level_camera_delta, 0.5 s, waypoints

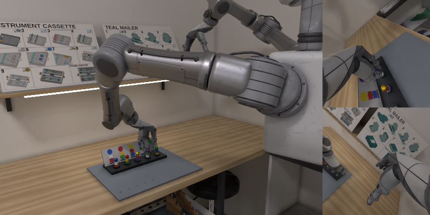R 150 45 1183, 0 100 0, -73 0 69, 104, tips 9 -10 133, 25 112 135, 7 113 135, -11 113 131. L -70 433 1073, 0 100 0, -81 0 -59, 6, tips 17 -40 134, 26 -60 135, 7 -63 135, -11 -47 60. Base. Camera 497, -1 23 97, 100 2 0

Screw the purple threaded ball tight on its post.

R500500499500500500500t500500500 L498501499499512499494t499493498i499504498m499504499r500500500 B500500500
